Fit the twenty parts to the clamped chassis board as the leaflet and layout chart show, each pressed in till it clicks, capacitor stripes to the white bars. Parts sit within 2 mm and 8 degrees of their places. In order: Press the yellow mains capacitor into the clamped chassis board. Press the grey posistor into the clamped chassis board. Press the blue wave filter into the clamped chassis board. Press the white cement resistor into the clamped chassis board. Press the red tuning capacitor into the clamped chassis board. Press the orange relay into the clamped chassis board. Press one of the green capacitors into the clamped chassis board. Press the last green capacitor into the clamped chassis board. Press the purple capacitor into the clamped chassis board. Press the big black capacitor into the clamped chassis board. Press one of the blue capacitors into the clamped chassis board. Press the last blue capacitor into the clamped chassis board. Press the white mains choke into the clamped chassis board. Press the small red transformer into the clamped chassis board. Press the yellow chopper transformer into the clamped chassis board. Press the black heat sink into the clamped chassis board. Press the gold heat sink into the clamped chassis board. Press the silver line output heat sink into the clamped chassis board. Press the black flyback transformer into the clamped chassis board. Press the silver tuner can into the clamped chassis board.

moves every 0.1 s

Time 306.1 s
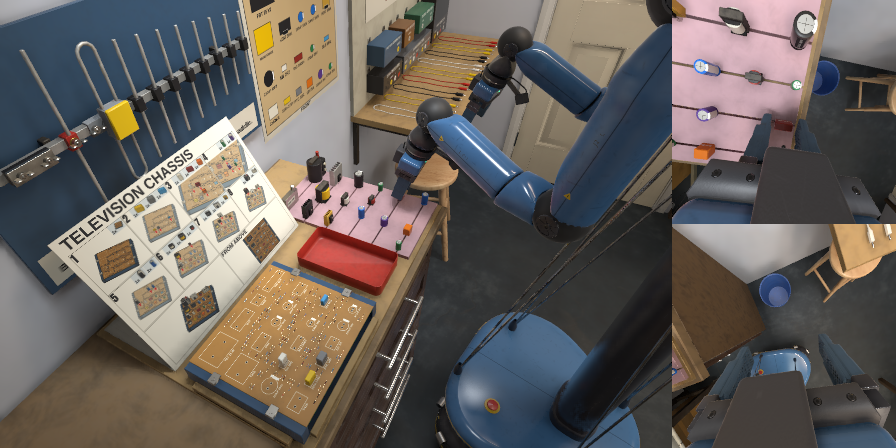C543 R583649507477596519564500577094e661622459 L531666454477597512547500588036e590622383

L500512499
L500507500
hold
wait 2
L500500500500500500464
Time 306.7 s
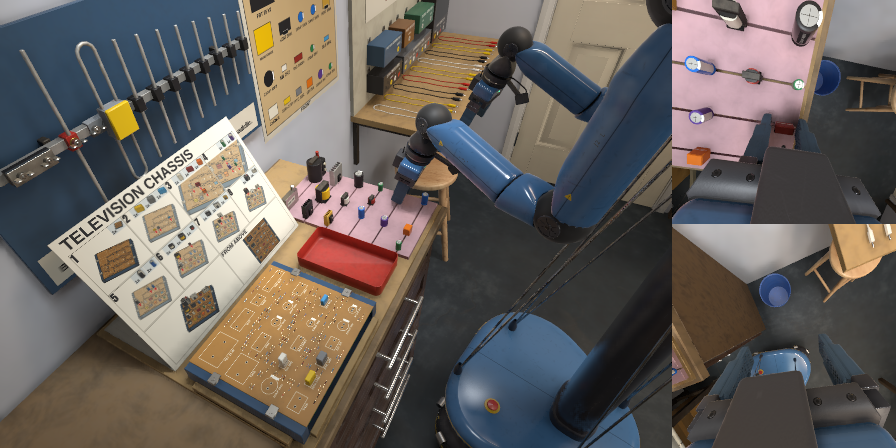C543 R584649507477596519564500577094e661622459 L531669454477597512547500588036e590622382

hold
hold
hold
hold
hold
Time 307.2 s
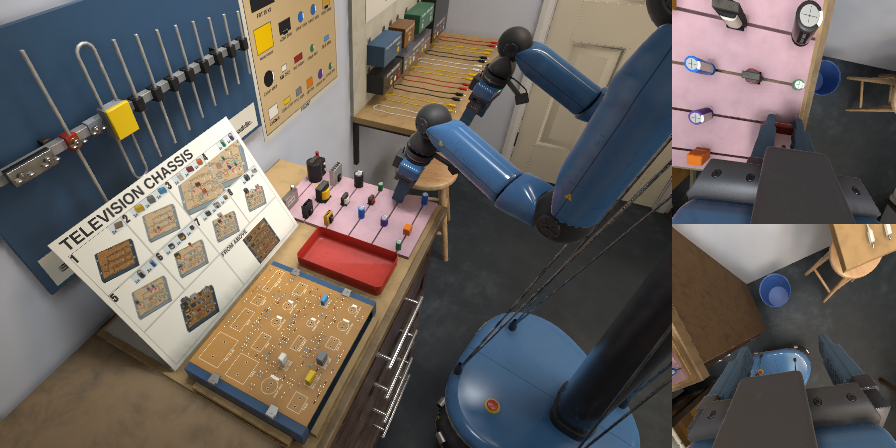C543 R583649507477596519564500577094e661622459 L531669454477597512547500588025e590622382

L500496500
L500491500
L499484497
L496476491
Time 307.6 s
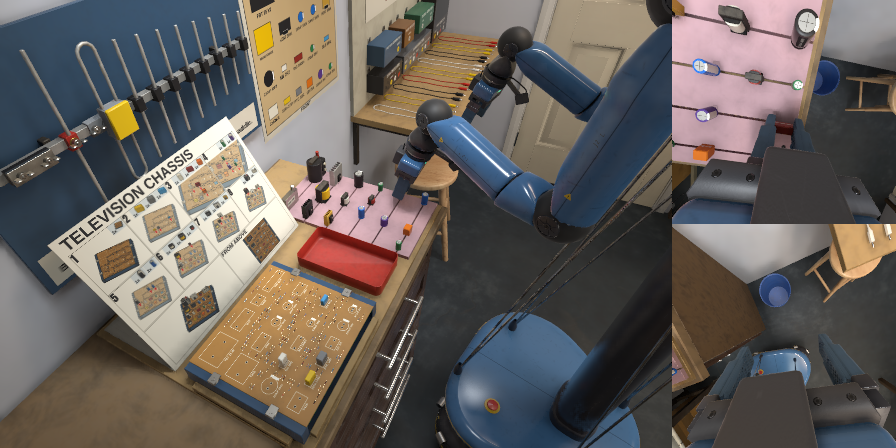C543 R583649507477596519564500577094e661622459 L530665454477596513547500588025e590622383

L491473482
L487474473
L482478464
L479483458
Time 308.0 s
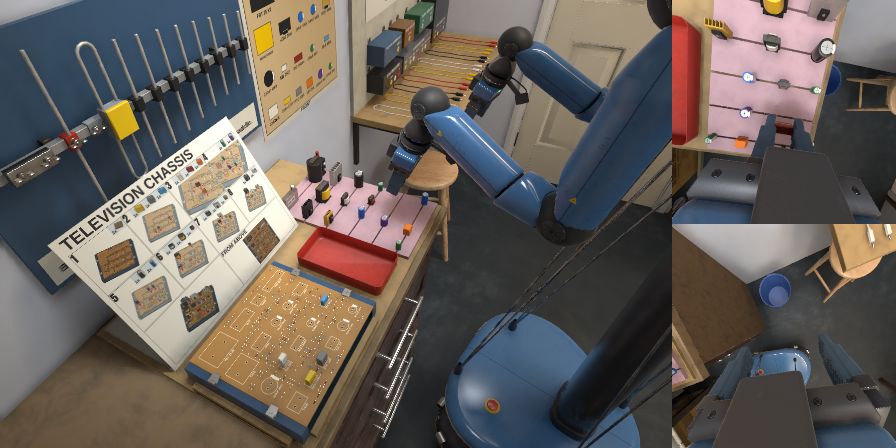C543 R584649507477596519564500577094e661622459 L524654443477597513548499588025e590622380

L477490454
L476496453
L476499452
L476500453
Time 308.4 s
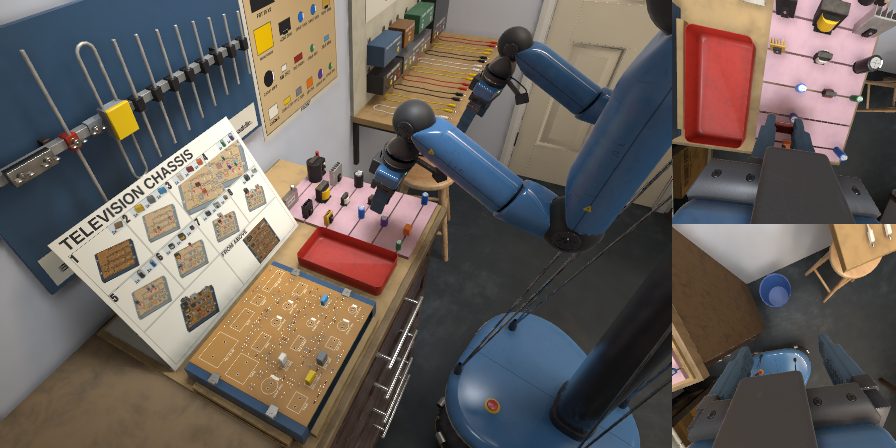C543 R583649507477596519564500577094e661622459 L514651423477597513548499588025e591622377

L476500453
L475500453
L475500453
L475500453
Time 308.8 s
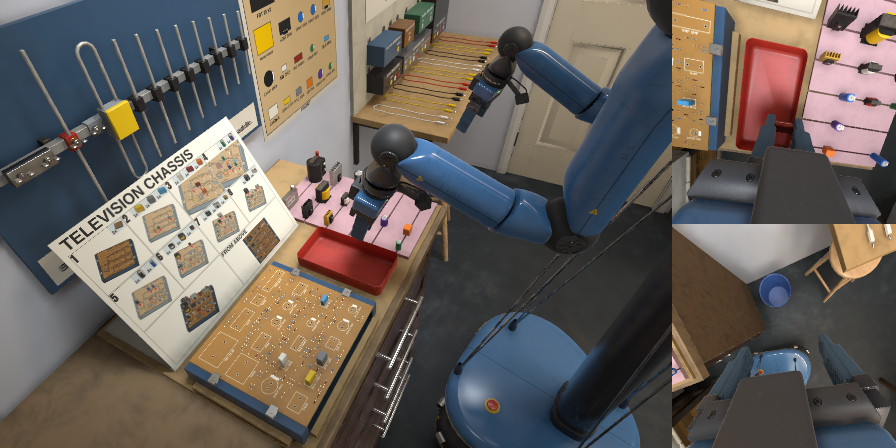C543 R584649507477596519564500577094e661622459 L502651403477597513548499588025e588622376

L476501453
L476500453
L475500453
L475500453
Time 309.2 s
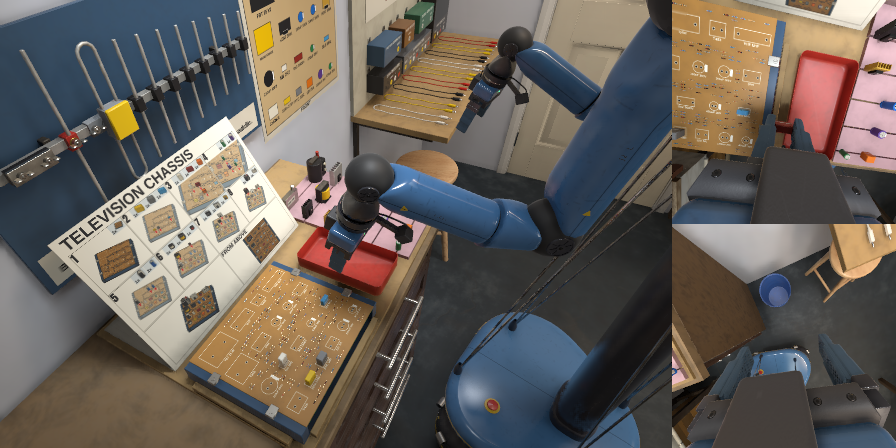C543 R584649507477596519564500577094e661622459 L491651383477597513548499588025e580621375

L476500453
L476500453
L476502455
L478505458
